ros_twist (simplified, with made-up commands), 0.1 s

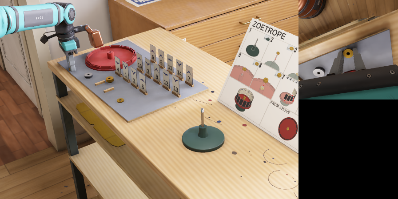R 516 457 22, 1 0 -100, 0 100 0, 25. Camera 178 -1332 888, 30 81 -51, 92 -39 -8

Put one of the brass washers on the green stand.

twist: {linear: {x: 0.002, y: 0.002, z: 0.018}, angular: {x: 0.00, y: 0.00, z: 0.00}}
gripper: {position: 0.000}
